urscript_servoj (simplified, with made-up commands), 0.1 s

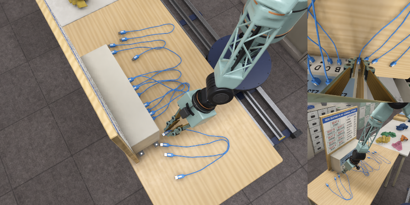R joints -25 51 111 60 -16 -34, 854 291 73, 50 -4 -87, 7 100 0, 15. Torso joints 194. Camera 1017 462 1093, -15 -30 -94, -86 51 -2
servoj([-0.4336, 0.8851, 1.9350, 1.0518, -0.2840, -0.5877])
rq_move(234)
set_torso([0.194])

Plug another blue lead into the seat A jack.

servoj([-0.3810, 0.8721, 1.9754, 0.7954, -0.2731, -0.4339])
rq_move(255)
